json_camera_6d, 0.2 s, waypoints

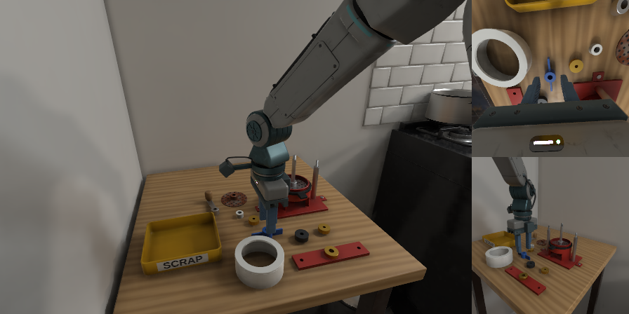R 72 147 557, 4 92 40, -21 -38 90, 38. Camera 407, -4 -91 -41
{"arm": {"position": [0.072, 0.147, 0.557], "rotation": [-0.976, 0.122, -0.179, -0.213, -0.384, 0.898], "gripper": 0.038}}

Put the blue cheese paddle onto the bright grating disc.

{"arm": {"position": [0.072, 0.150, 0.559], "rotation": [-0.976, 0.124, -0.180, -0.215, -0.384, 0.898], "gripper": 0.038}}
